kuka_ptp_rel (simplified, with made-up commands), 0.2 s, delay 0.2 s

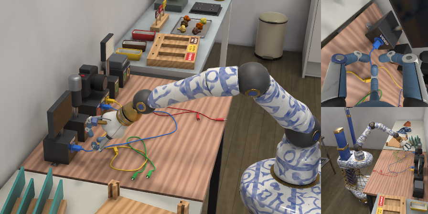R joints -53 43 -50 92 34 18 67, 706 148 81, 70 -8 -71, 19 -94 30, 22, tips 0 -19 133, 17 10 133, -17 9 133. Torso joints 410. Base. Camera 176 1529 989, 20 -86 -47, -97 -24 3

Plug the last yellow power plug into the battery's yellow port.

PTP_REL {A1 -0.18, A2 1.14, A3 -2.82, A4 -2.08, A5 3.02, A6 6.50, A7 5.10}
GRIP(22.4)
